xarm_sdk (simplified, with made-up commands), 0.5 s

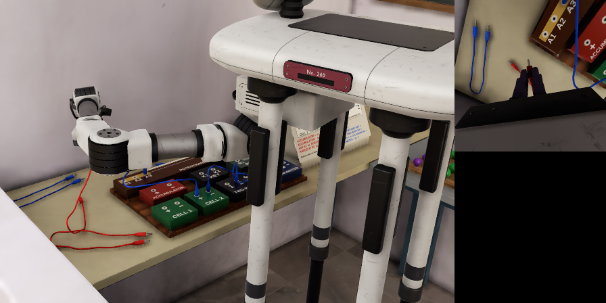R 758 86 944, 10 -18 -98, -85 -52 0, 11. Base. Camera -440 1019 1676, 55 -72 -42, -79 -61 3
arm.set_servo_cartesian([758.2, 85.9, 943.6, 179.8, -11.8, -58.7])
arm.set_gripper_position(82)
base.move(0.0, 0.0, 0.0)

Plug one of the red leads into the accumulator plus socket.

arm.set_servo_cartesian([673.6, 4.1, 950.9, 179.4, 15.5, -77.3])
arm.set_gripper_position(0)
